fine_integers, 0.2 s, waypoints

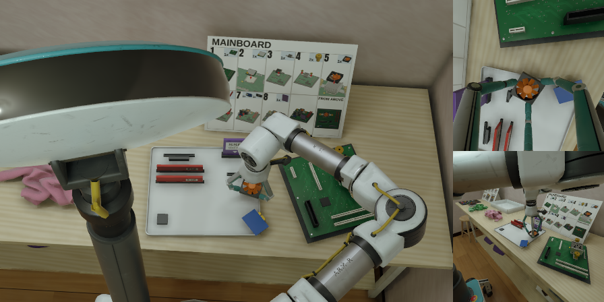R 539 -150 48, 14 0 -99, -98 15 -14, 61, tips 0 -35 198, 32 19 199, -33 19 199. Base. Camera -144 -151 1472, 48 6 -88, 17 -99 3
53944,-15016,4763,-19740,22986,-1379,6074,0,-3482,19843,3205,1903,19916,-3335,1867,19927,0,0,0

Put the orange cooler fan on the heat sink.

55403,-19006,7153,-19320,20520,-4143,4632,0,-2166,19553,1032,768,19410,-1101,650,19365,2,-13,2
